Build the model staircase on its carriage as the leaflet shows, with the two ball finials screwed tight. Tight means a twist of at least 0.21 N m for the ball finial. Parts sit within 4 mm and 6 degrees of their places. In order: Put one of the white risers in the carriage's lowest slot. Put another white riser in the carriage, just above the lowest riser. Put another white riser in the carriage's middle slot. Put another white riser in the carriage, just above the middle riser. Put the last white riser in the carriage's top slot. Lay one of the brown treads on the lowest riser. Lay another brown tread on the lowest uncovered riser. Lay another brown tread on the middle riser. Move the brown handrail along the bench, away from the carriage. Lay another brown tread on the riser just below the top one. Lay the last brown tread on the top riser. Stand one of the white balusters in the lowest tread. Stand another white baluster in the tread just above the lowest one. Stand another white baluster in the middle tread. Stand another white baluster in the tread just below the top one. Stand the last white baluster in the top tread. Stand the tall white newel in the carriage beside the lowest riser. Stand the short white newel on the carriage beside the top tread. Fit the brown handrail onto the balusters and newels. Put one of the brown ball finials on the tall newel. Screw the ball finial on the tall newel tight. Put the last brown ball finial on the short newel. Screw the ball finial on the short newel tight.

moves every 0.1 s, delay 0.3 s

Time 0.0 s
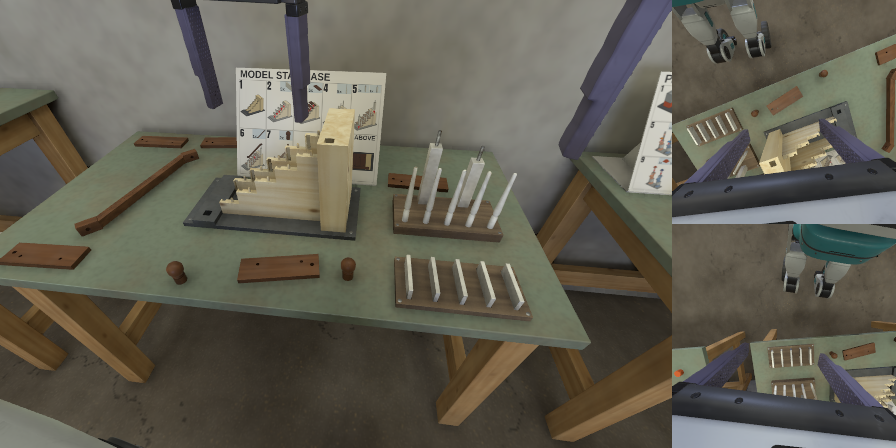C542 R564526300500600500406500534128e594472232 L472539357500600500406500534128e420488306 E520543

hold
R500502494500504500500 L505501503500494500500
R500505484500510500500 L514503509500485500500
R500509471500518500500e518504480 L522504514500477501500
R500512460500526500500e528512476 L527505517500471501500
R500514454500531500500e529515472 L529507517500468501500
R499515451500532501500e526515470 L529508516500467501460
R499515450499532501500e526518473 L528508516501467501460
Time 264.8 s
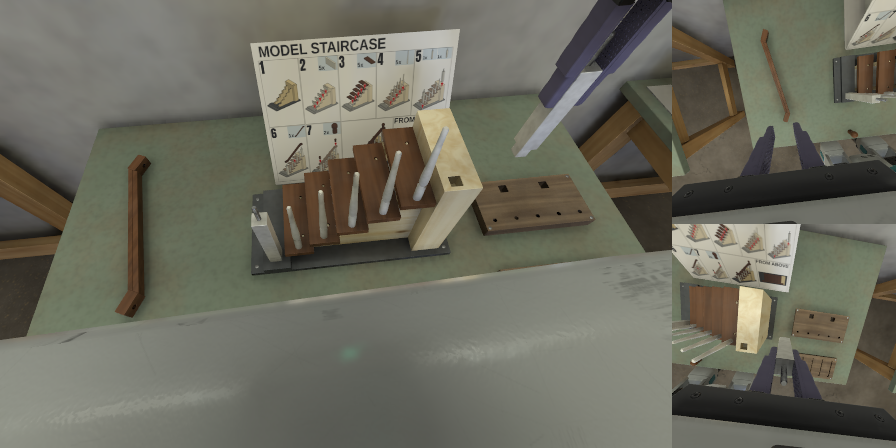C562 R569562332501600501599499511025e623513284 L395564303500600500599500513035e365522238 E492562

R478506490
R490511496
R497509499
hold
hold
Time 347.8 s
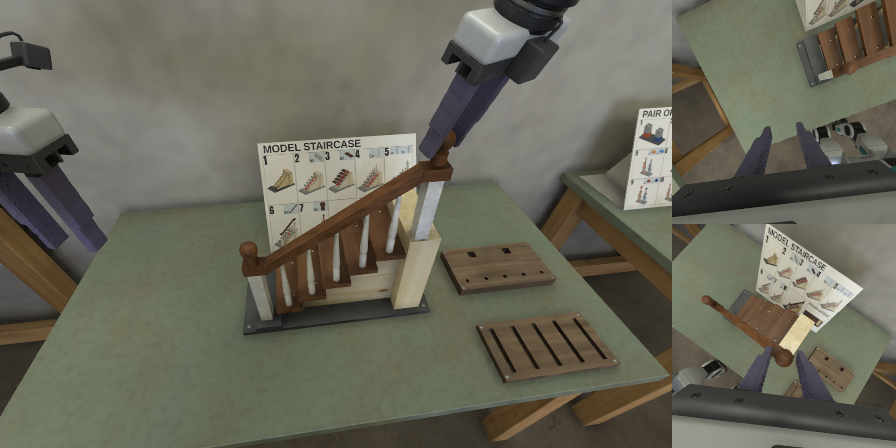C543 R538551351481595524578500562045e599509281 L415569320500600500600500490045e370528266 E506543

R501500499497453490500
R501500499499453488500
R501500499501453489500
R502500500502453492500
R502500500502455495500
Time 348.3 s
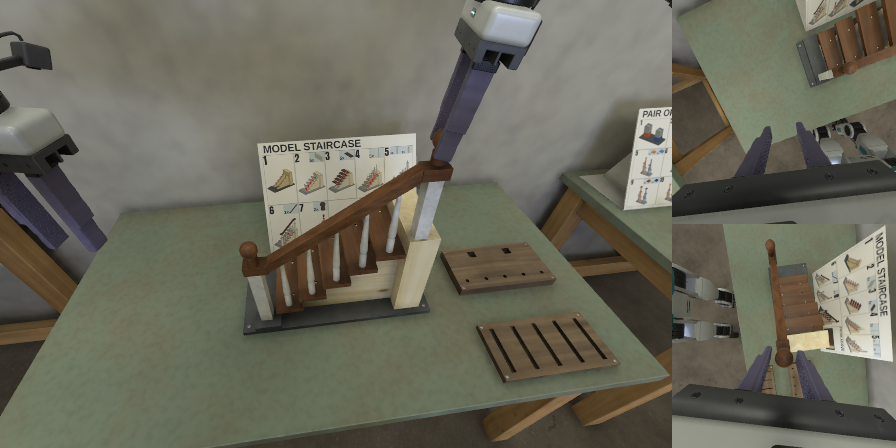C543 R539551351488599500506501600045e584509289 L415569320500600500600500490045e370528266 E506543

R501500501502458498500
R500500501501460499500
R500500500500465500500e500496499
R499500500500469500500
R500500500500474500500e500496498
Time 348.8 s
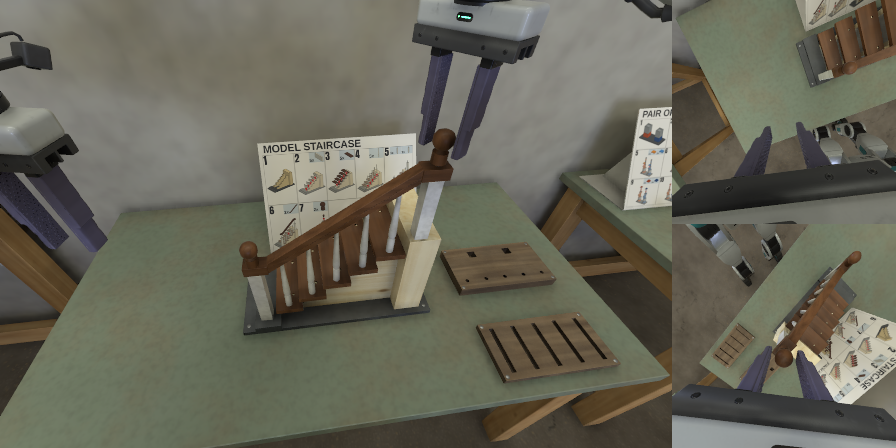C543 R539551350500600500429500571045e577508290 L415569320500600500600500490045e370528266 E506543

R500501500500479500500
R500500500500486500500
R500500500500491500482
hold
R500500500500499500500
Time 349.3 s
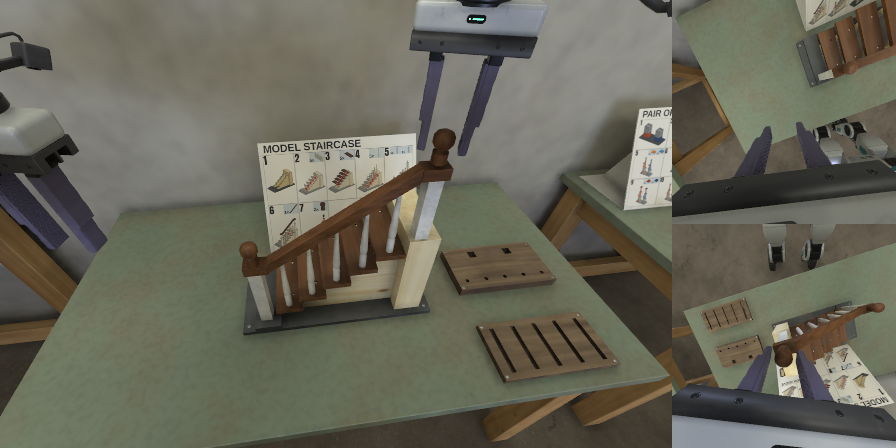C543 R539551350500600500404500528045e577506290 L415569320500600500600500490045e370528266 E506543

hold
hold
hold
R500500500500500500495
hold
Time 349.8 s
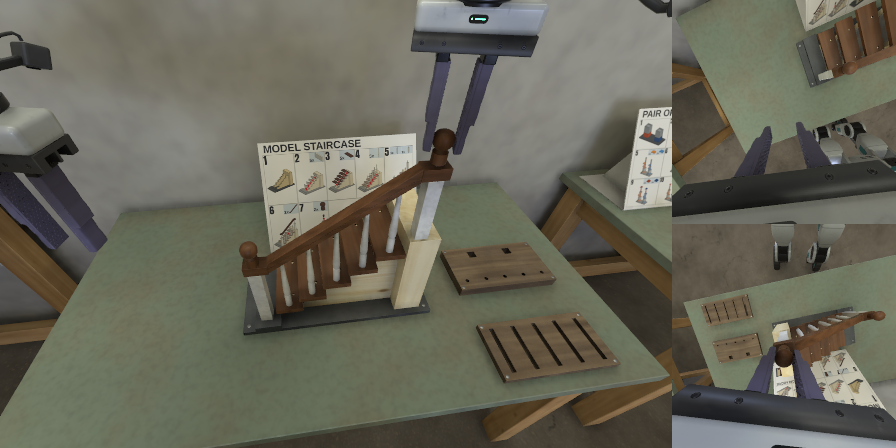C543 R539551350500600500402500522030e577506290 L415569320500600500600500490045e370528266 E506543

hold
R500500500500511500500
R500500500500524500500
R500500500500537500500
R500500500500547500500
R500500500500551500500
R500500500500549500500
R500500500500537500500
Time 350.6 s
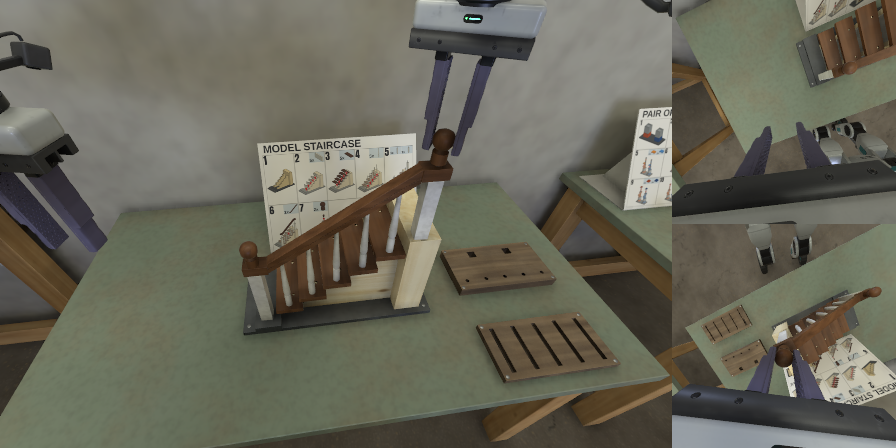C543 R539551350500600500415500553030e577506290 L415569320500600500600500490045e370528266 E506543

R500500500500525500500
R500500500500519500500
R500500500500517500500
R500500500500517499500
R500500500500520499500
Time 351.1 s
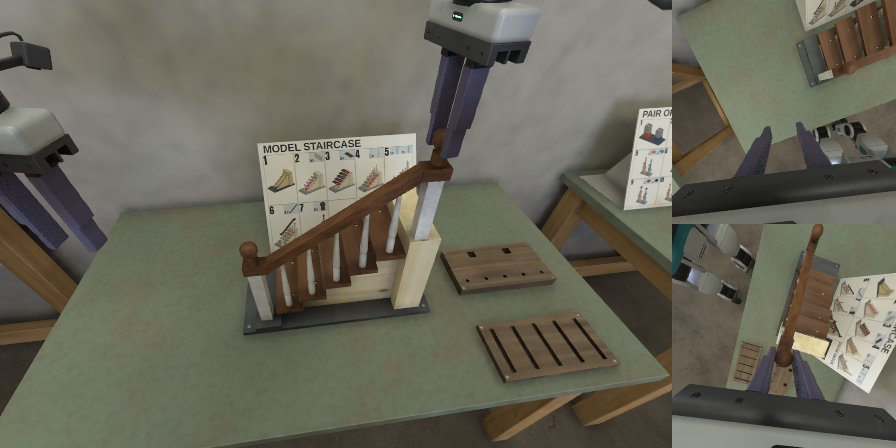C543 R539551351500600500475500597030e577506290 L415569320500600500600500490045e370528266 E506543

R500500500500532500500
R500500499500544500500e500494498
R500500499500550500500
R500499500500550500500
R500499500500538500500
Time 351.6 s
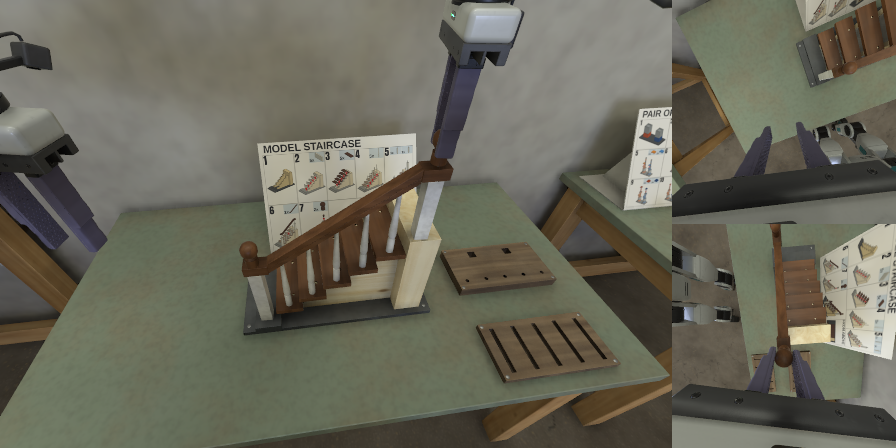C543 R539551351500600500518500598030e577505289 L415569320500600500600500490045e370528266 E506543

R500499500500525500500
R500499500500518500500
R500499500500517500500
R500499500500517500500
R500499499500520500500
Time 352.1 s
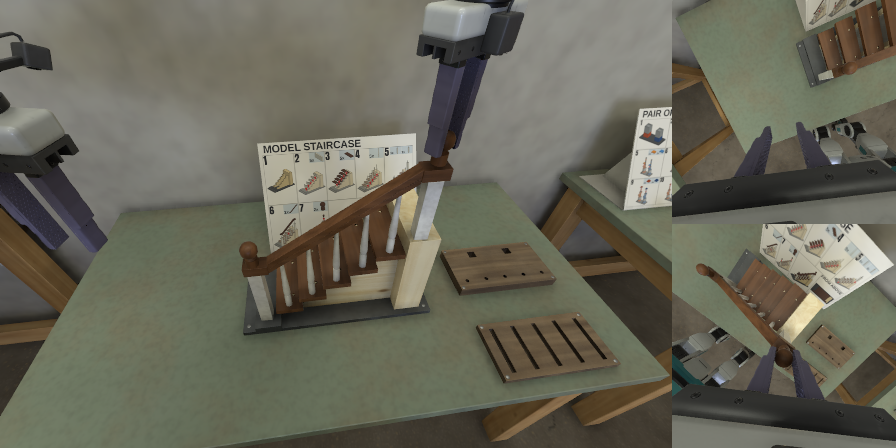C543 R539551350500600500581500559030e577503288 L415570320500600500600500490045e370528266 E506543

R499499499500532500500
R499499500500545500500
R500499500500550500500
R500499500500549500500
R500499500500538500500
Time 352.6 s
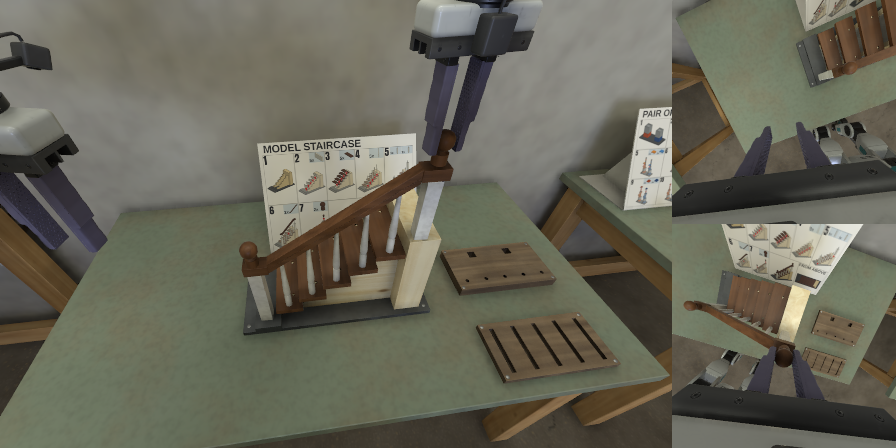C543 R539551350500600500598500520030e577502288 L415570320500600500600500490045e370528266 E506543

R499499500500525500500
R499499499500518499500
R500499499500517500500
R500499500500517500500
R500499500500520500500
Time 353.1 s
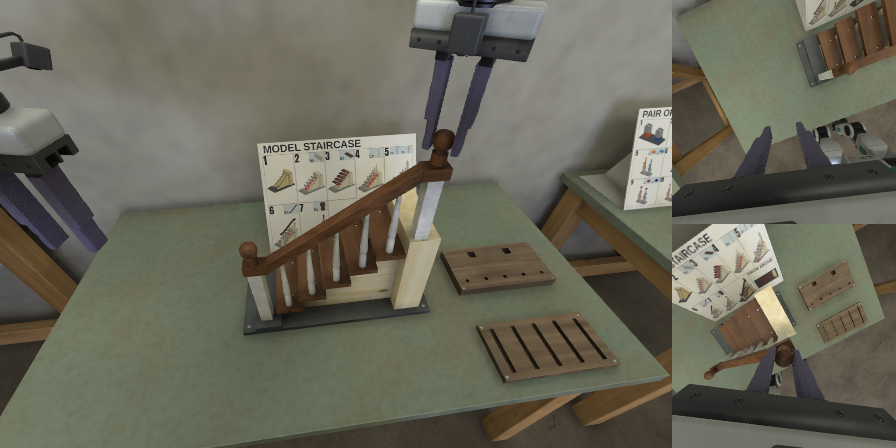C543 R539551351500600500585500447030e576501288 L415570320500600500600500490045e370528266 E506543

R500499500500532500500
R500500499500545500500
R500500499500551500500e497492498
R500499500500552500500
R500499500499552499500
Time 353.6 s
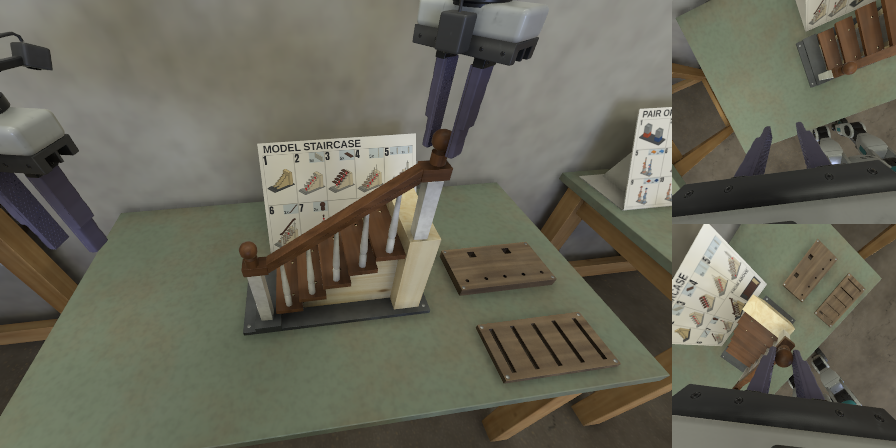C543 R539551350500600500555500417030e576500287 L415570320500600500600500490045e370528266 E506543

R500499500499550499500
R500499499500541500500
R500499499500530500510
R500499499500516500500
hold
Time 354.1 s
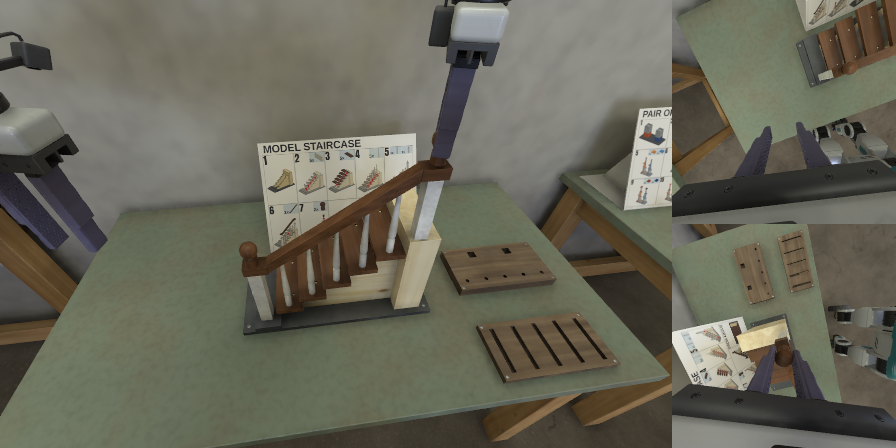C543 R539551351500600500463500407030e575497286 L415570320500600500600500490045e370528266 E506543

hold
R500500500
hold
hold
hold
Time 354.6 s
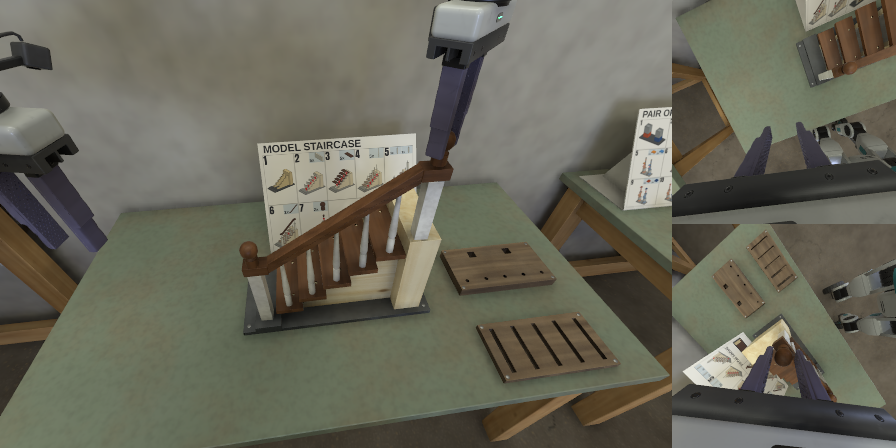C543 R539551350500600500439500421040e575496286 L415569320500600500600500490045e370528266 E506543

R500500500500489500500
R500500500500476500500
R500500500500463500500
R500500500500452500500
R501501500500447500500
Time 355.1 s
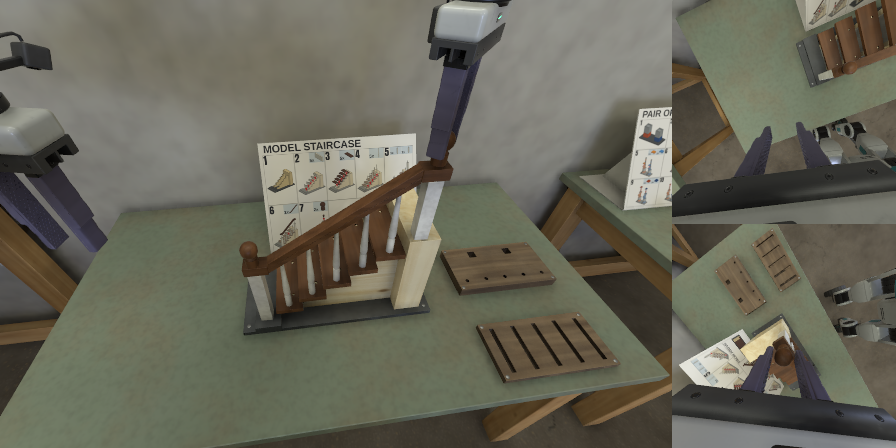C543 R539551350500600500449500414040e575497286 L415569320500600500600500490045e370528266 E506543

R500500500500447500500
R500500500500447500500
R500500500500447500500
R500500500499447500500
R500500500500446500500
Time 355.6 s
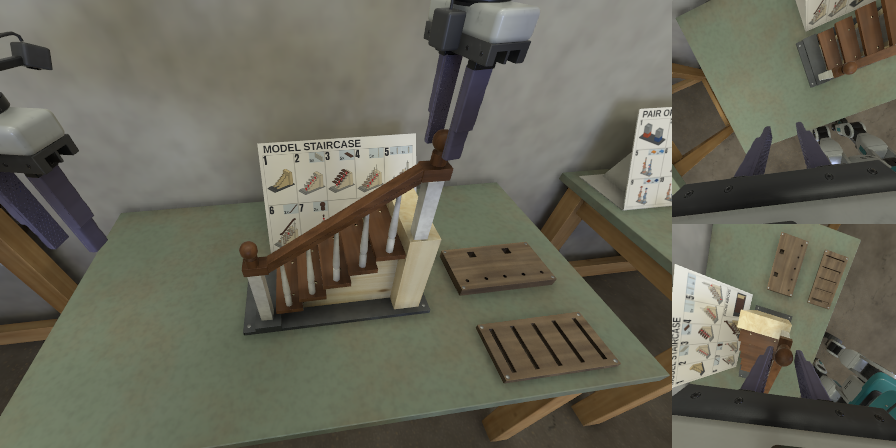C543 R539551350500600500537500407040e576499287 L415569320500600500600500490045e370528266 E506543

R499500500500446500500
R500500500500447500500
R500500500500447501500
R500500500500447501500
R500500500500447500500
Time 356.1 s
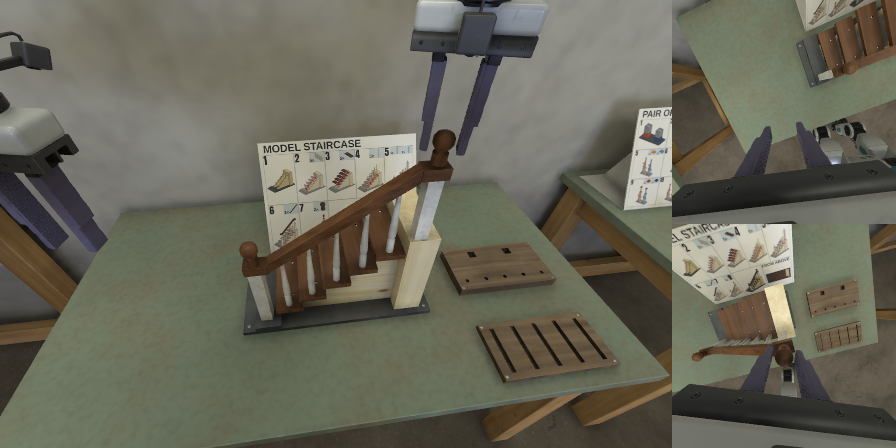C543 R539551350500600500598499483040e576502288 L415569320500600500600500490045e370528266 E506543

R500500500500446500500e498500501
R500500500500446500500
R500500500500447500500
R500500500499447500500
R500500500500447500500
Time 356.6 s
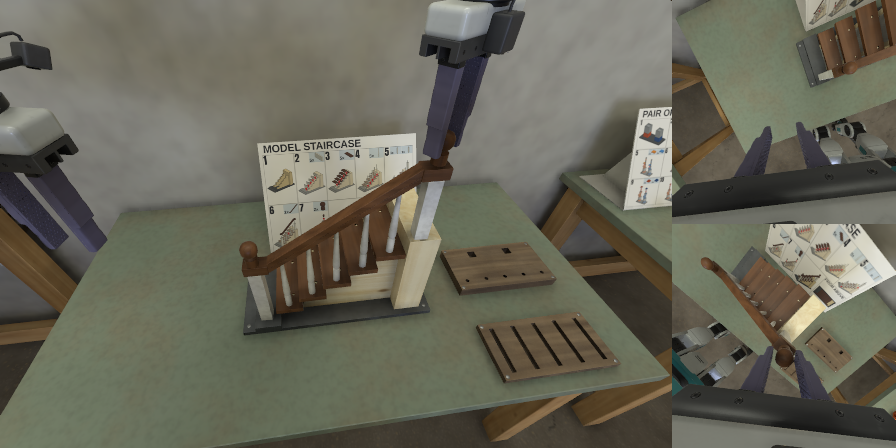C543 R539551350500600500567500574040e577503289 L415569320500600500600500490045e370528266 E506543

R499500500500447500500
R500500500500447500500
R500500500500446500500
R500501500500446500500
R500500500499447500500
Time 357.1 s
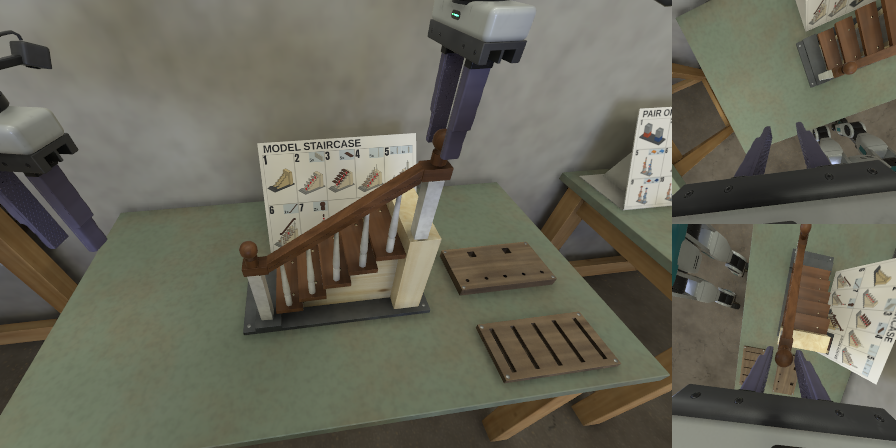C543 R539551350500600500473500596040e577505289 L415569320500600500600500490045e370528266 E506543

R500500500499447500500
R500500500500447500500
R500500500500448500500
R501500500500458500500
R500500500500470500500
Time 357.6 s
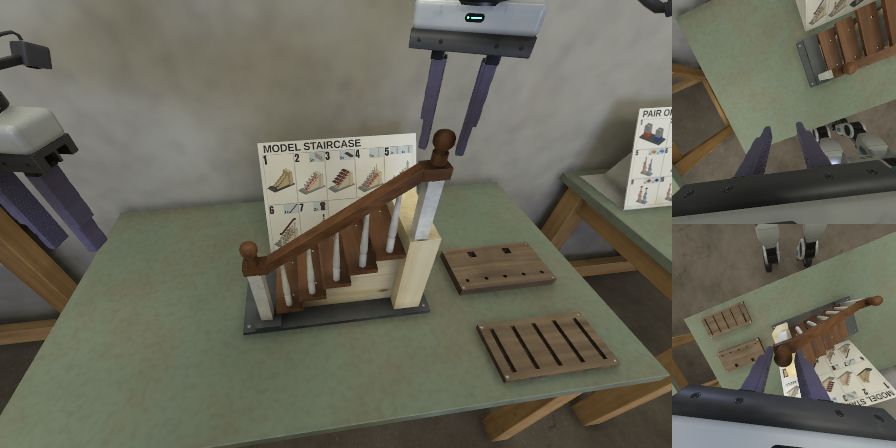C543 R539551350500600500404500528040e577507290 L415569320500600500600500490045e370528266 E506543

R500500500500484500500
hold
R500500500500499500500
R500500500500500500487
hold
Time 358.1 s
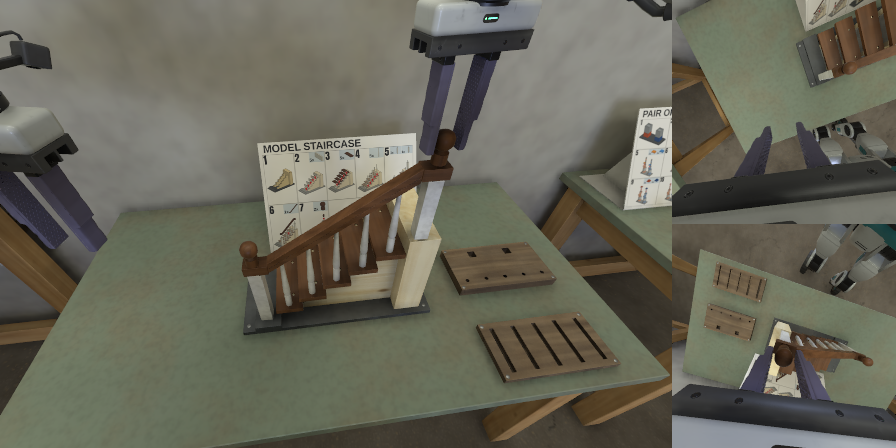C543 R539551350500600500404500471040e577508290 L415569320500600500600500490045e370528266 E506543

R500501500
hold
hold
hold
R500501500500511500496
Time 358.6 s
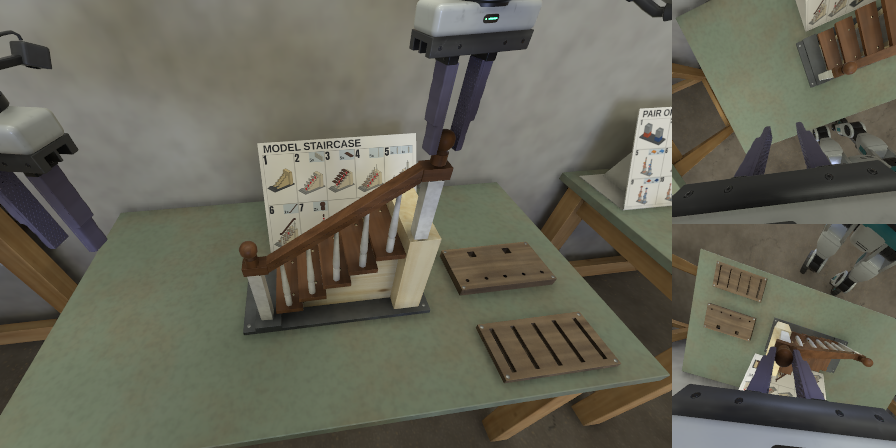C543 R539551350500600500404500470030e577508290 L415569320500600500600500490045e370528266 E506543

R500501500500524500500
R500501500500538500500
R500501500500549500500e500494499
R500501500500553500500
R500501500500553500500
R500501500500553499500
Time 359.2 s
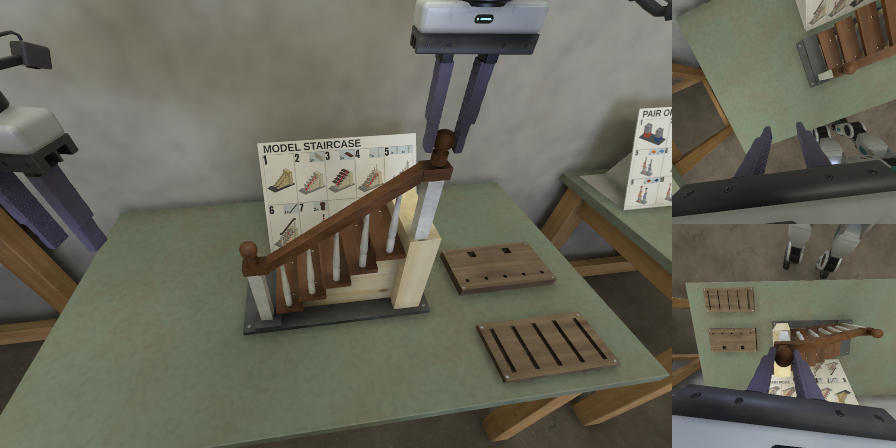C543 R539551350500600500401500514030e577507290 L415569320500600500600500490045e370528266 E506543

R500500500500553499500
R500500500500553500500
R500500500500554500500
R500500500500554500500
R500500500500553500500
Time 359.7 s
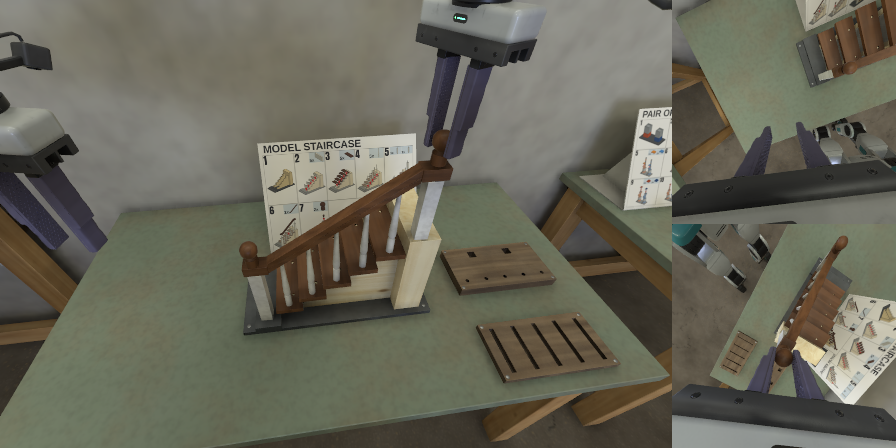C543 R539551350500600500458500591030e577505289 L415570320500600500600500490045e370528266 E506543

R500500500500553500500
R500500500500554500500
R500500500500554500500
R500500500500553500500
R500500500500553500500
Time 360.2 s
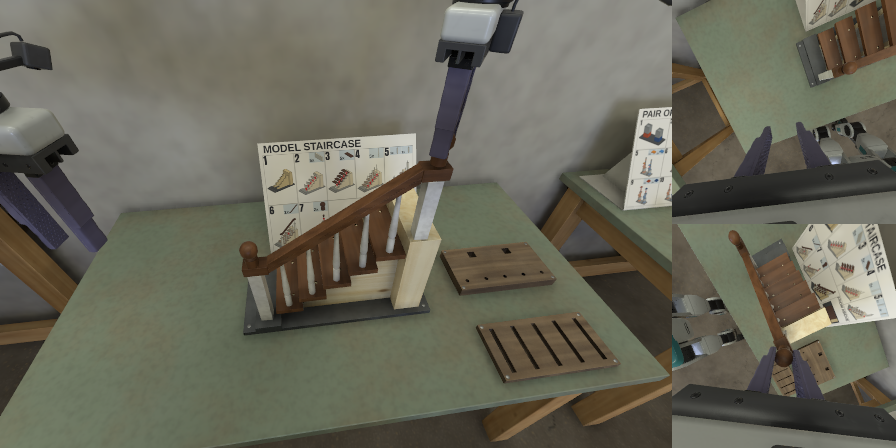C543 R539551350500600500555500583030e577504289 L415569320500600500600500490045e370528266 E506543

R500500500500554499500
R499500500500554499500e496493498
R499500500500553500500
R500500500500553500500
R500500500500553500500
